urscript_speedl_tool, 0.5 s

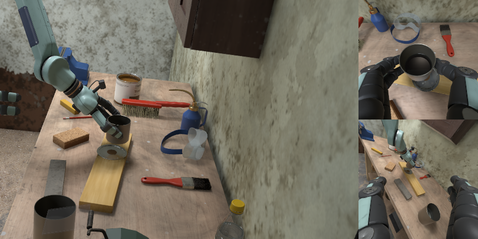R -366 488 956, 68 31 67, 73 -41 -55, 152, tips 0 -92 177, 15 90 178, -15 90 178. L -95 679 1313, 74 65 16, 21 0 -98, 68, tips 0 46 177, 15 -45 178, -15 -45 178. Camera 1672, 7 43 90, 99 -17 0

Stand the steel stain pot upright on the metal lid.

speedl(in_tool([0.000, 0.000, 0.000, 0.00, 0.00, 0.00]), a=5) # right
rq_move(0) # right
set_thumb([0.000, 0.000, 0.000]) # right
set_index([0.000, 0.000, 0.000]) # right
set_middle([0.000, 0.000, 0.000]) # right
speedl(in_tool([-0.017, 0.018, -0.003, 0.00, 0.00, 0.00]), a=5) # left
rq_move(166) # left
set_thumb([0.000, 0.000, 0.000]) # left
set_index([0.000, 0.000, 0.000]) # left
set_middle([0.000, 0.000, 0.000]) # left
